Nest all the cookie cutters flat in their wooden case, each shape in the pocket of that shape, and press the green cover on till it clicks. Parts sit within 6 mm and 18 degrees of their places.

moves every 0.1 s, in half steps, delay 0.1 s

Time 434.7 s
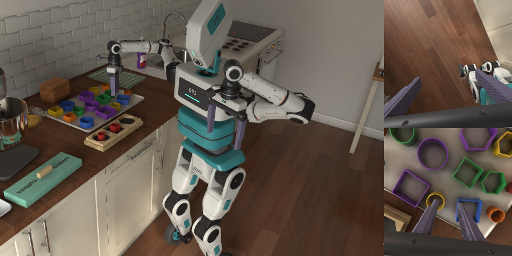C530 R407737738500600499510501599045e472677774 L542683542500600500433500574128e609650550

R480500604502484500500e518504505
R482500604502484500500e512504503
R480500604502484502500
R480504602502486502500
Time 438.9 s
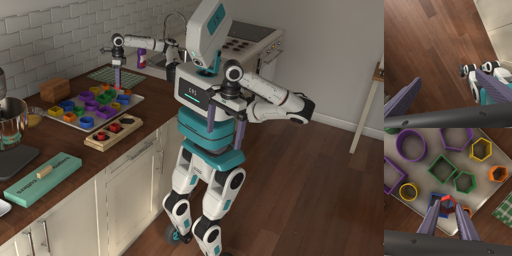C530 R410733754499600501495499600035e481677776 L542683542500600500433500574128e609650550

R532502397
R532502397498502498500e472506496
R532502397e463508495
R534502399e453506490
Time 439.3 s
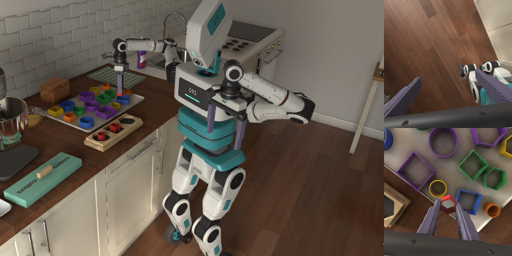C530 R417733732500600501496499600035e477677775 L542683542500600500433500574128e608650550

R534500399
R534500399
R534502399
R534502401
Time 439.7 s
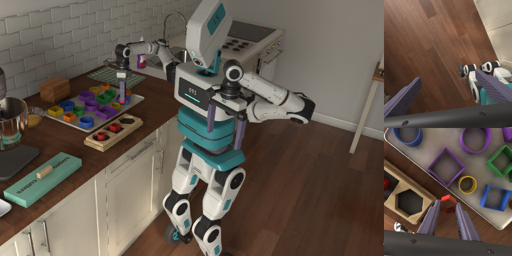C530 R424733710500600501496499600035e465677771 L542683542500600500433500574128e609650550

R534504403
R533510415
R529518434
R521520458
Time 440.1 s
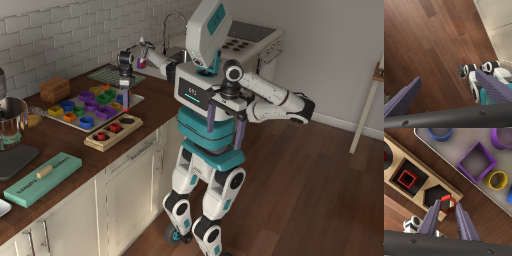C530 R431734690500600501496499600035e446680762 L542683542500600500433500574128e609650550

R511518481
R504512496
R500506500
hold
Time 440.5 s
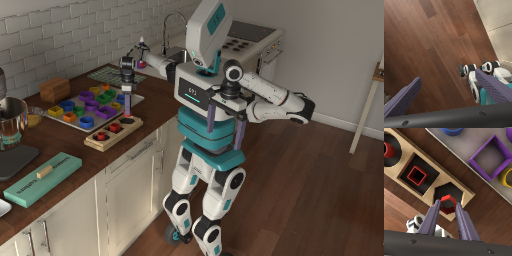C530 R434738684500600500496500600035e441681758 L542683542500600500433500574128e609650550

hold
hold
R500502500
R498506500
R498510500
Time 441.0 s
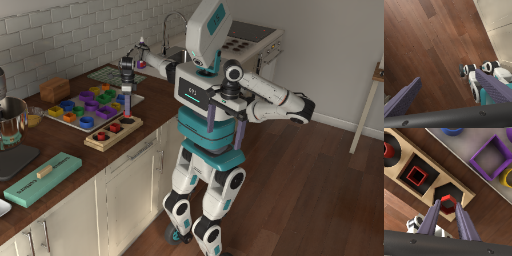C530 R434739684500600500496500600035e441681758 L542683542500600500433500574128e609650550

R498512500
R500512500
R500512500
R500510500
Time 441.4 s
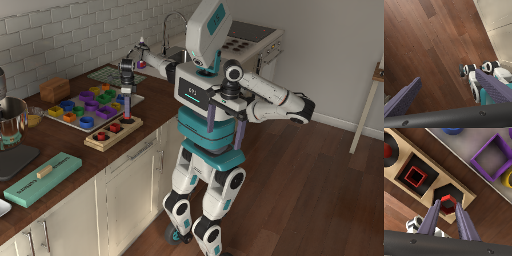C530 R434741684500600500496500600035e441681758 L542683542500600500433500574128e609650550

R502510500
R500512500
R500512500
R500510500
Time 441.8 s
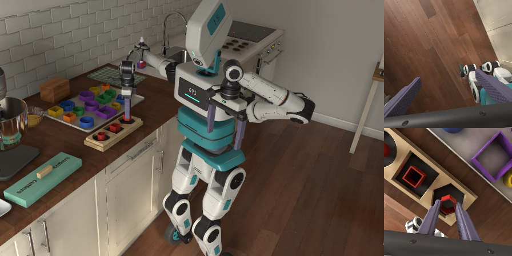C530 R434744684500600500496500600035e442681758 L542683542500600500433500574128e609650550

R500510502
R500512500
R500512500
R500512500
